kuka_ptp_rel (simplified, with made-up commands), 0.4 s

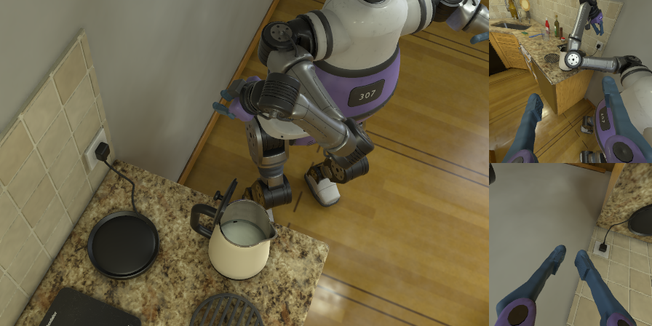R joints 87 -8 39 106 42 108 16, 223 -486 365, -59 -26 -76, 59 -78 -19, 18. L joints 79 38 -23 114 -65 82 19, 367 105 437, 7 -91 -40, -92 -21 32, 100. Torso joints 255. Camera 865 -805 1367, -42 26 -87, 39 92 9

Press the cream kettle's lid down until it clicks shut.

R: PTP_REL {A1 20.82, A2 -0.29, A3 22.19, A4 0.69, A5 24.97, A6 -5.74, A7 8.93}
R: GRIP(7.9)
L: PTP_REL {A1 -0.46, A2 0.11, A3 0.02, A4 0.28, A5 -0.10, A6 -0.15, A7 -0.16}
SET_torso({t1 2.5})
